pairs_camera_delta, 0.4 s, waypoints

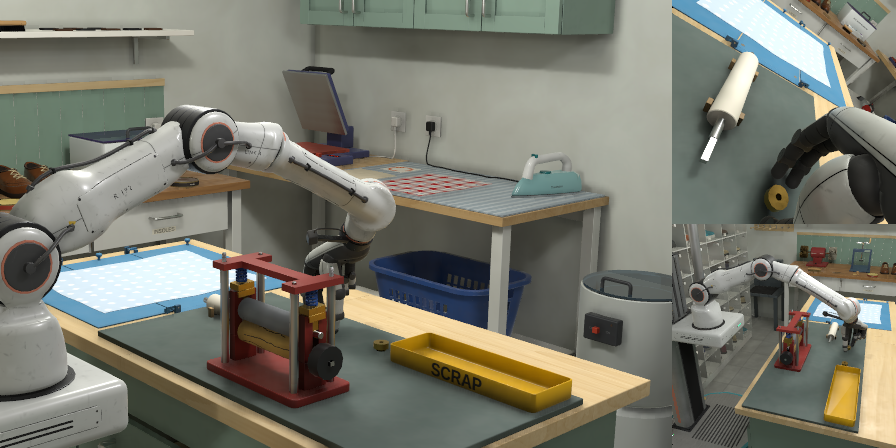R -21 190 2074, -2 98 22, -46 -20 86, 45, tips 21 33 177, 34 100 178, 9 100 177, -14 58 91, -30 56 83. Base. Camera 660, 1 -98 -21

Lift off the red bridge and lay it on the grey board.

position x=+0 y=-17 z=-3 grip=+1 thumb thumb_x=+0 thumb_y=+0 thumb_z=+0 middle middle_x=+0 middle_y=+0 middle_z=+0 ring ring_x=+0 ring_y=+0 ring_z=+2 little little_x=+0 little_y=+0 little_z=+2
